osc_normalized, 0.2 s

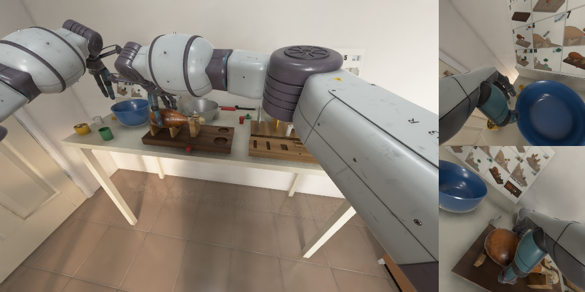R 874 238 109, -1 -7 -100, 99 -15 0, 102, tips 22 -4 153, 34 119 155, 9 119 154. L 1002 542 169, 0 -1 -100, -71 -71 0, 38, tips 21 -29 153, 34 -87 154, 9 -87 154. Base. Head 0 36. Camera 265 0 393, 80 0 -59, 0 -100 0

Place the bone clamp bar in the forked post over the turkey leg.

[-0.012, -0.045, 0.113, 0.000, 0.000, 0.000, -0.72, 0.000, 0.000, 0.000, 0.000, 0.000, 0.000, 0.000, 0.000, 0.000, 0.000, 0.000, 0.000, 0.000, 0.000, 0.000, 0.37, 0.000, 0.000, 0.000, 0.000, 0.000, 0.000, 0.000, 0.000, 0.000, 0.000, 0.000, 0.000, 0.000, 0.000]
